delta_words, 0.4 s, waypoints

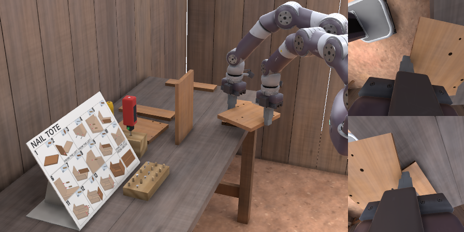R 241 813 1834, -3 100 2, -70 -4 72, 0. L 370 815 1701, 2 100 -2, -69 3 72, 0. Base. Camera 1663, 0 42 91, 100 0 0

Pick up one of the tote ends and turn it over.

R right 7 down 41 near 7 tipnear 1 tipright 2 open 1 L left 6 down 33 away 8 tipaway 2 tipleft 1 B500500500
